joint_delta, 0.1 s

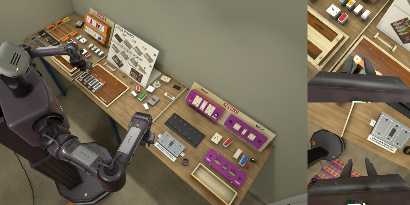R joints 109 68 -121 110 -74 2 85, 424 -337 132, 0 0 -100, 71 -71 0, 37. L joints -1 65 -11 119 -82 -56 -18, 411 403 84, 34 35 -87, 74 -68 1, 31. Torso joints 810. Base. Camera 215 -730 1270, 30 44 -85, 83 -56 0

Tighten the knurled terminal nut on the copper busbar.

R501501500501499500500500 L610551379482486569574500 B500500500
